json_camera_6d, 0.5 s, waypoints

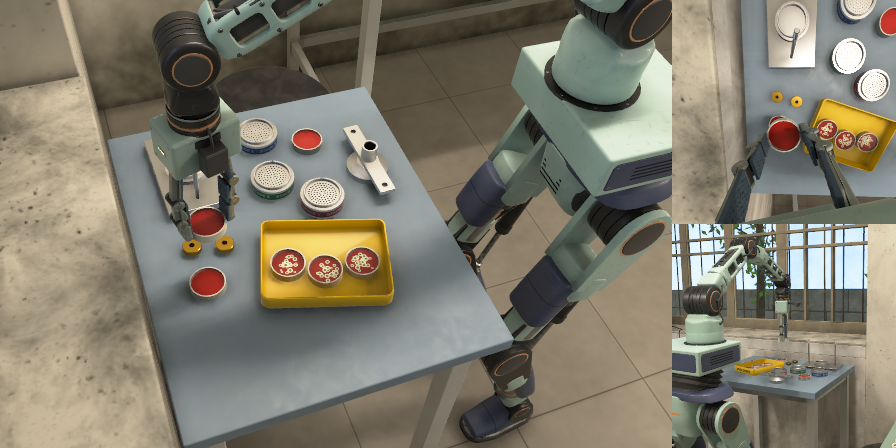R -182 -12 1009, -6 63 77, 80 -43 42, 54. Base. Camera 929, 5 -63 -78
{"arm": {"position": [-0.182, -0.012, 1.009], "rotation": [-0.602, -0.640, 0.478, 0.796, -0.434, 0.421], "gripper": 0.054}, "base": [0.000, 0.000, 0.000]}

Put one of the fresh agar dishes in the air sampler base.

{"arm": {"position": [-0.237, -0.198, 1.075], "rotation": [-0.602, -0.646, 0.470, 0.796, -0.439, 0.416], "gripper": 0.050}, "base": [0.000, 0.000, 0.000]}
